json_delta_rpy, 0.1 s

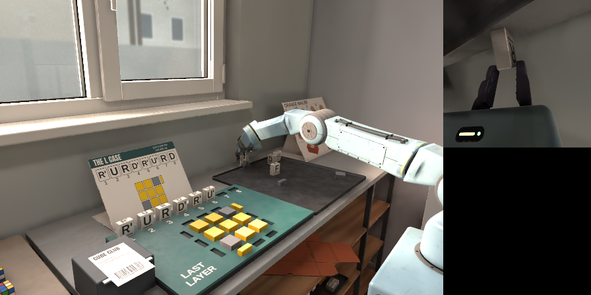R 892 -222 53, 68 -33 -65, 43 90 0, 29. Camera 40 817 445, 65 -71 -26, -73 -68 1

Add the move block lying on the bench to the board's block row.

{"arm": {"position": {"x": -0.7, "y": -0.9, "z": -1.7}}}
